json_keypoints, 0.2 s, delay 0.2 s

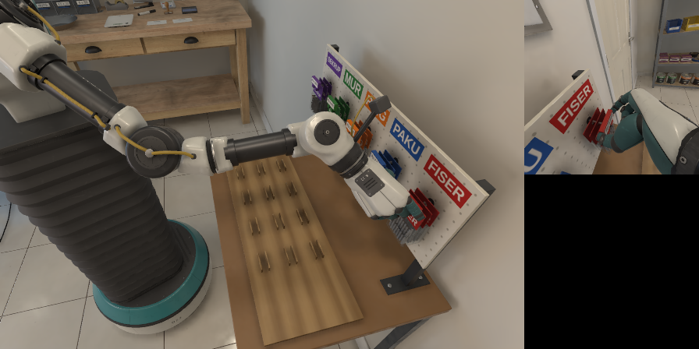R 518 -742 285, 69 -24 -69, -31 -95 2, 28, tips 21 17 124, 16 75 125, 7 45 62, -10 43 56, -22 42 51. Base. Camera 97 -874 716, 38 59 -71, 83 -55 -1
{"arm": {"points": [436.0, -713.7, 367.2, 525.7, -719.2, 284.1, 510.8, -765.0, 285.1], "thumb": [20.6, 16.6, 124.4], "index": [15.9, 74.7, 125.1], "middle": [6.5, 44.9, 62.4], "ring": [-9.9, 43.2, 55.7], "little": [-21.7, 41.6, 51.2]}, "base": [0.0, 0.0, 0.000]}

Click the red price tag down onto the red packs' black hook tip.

{"arm": {"points": [439.0, -715.9, 374.8, 524.9, -727.6, 290.1, 514.4, -759.3, 290.4], "thumb": [18.1, 49.8, 115.3], "index": [19.4, 42.1, 114.2], "middle": [6.5, 45.0, 62.4], "ring": [-10.0, 43.5, 55.5], "little": [-21.0, 40.8, 52.1]}, "base": [-0.1, -0.1, 0.000]}
